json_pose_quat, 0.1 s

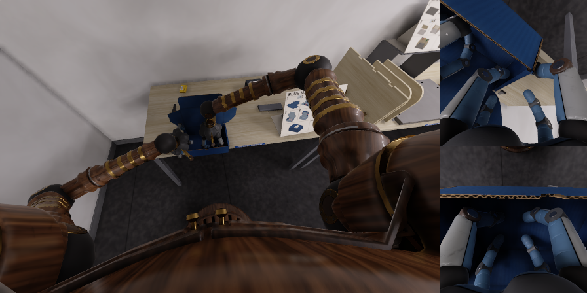R 588 -31 20, 0 -1 -100, 71 71 0, 58, tips 0 -38 178, 38 0 178, 0 39 178, -41 -2 179. L 578 141 78, 55 -6 -84, -82 15 -55, 99, tips 0 46 179, 25 1 182, 0 -73 179, -46 0 179. Base. Camera 98 -9 811, 49 -7 -87, -15 -99 0
{"right": {"position": [0.588, -0.031, 0.020], "rotation": [0.003, 0.384, 0.923, -0.002], "gripper": 0.058, "thumb": [0.000, -0.038, 0.178], "index": [0.038, 0.000, 0.178], "middle": [0.000, 0.039, 0.178], "ring": [-0.041, -0.002, 0.179]}, "left": {"position": [0.578, 0.141, 0.078], "rotation": [0.197, -0.617, 0.733, -0.208], "gripper": 0.099, "thumb": [0.000, 0.046, 0.179], "index": [0.025, 0.001, 0.182], "middle": [0.000, -0.073, 0.179], "ring": [-0.046, 0.000, 0.179]}, "base": [0.000, 0.000, 0.000]}

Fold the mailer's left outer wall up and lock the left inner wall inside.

{"right": {"position": [0.586, -0.030, 0.005], "rotation": [0.001, 0.383, 0.924, -0.001], "gripper": 0.063, "thumb": [0.000, -0.037, 0.178], "index": [0.045, 0.001, 0.181], "middle": [0.002, 0.045, 0.180], "ring": [-0.038, 0.001, 0.180]}, "left": {"position": [0.583, 0.140, 0.099], "rotation": [0.167, -0.582, 0.780, -0.155], "gripper": 0.091, "thumb": [0.000, 0.042, 0.177], "index": [0.010, 0.000, 0.174], "middle": [0.000, -0.063, 0.178], "ring": [-0.039, 0.000, 0.177]}}
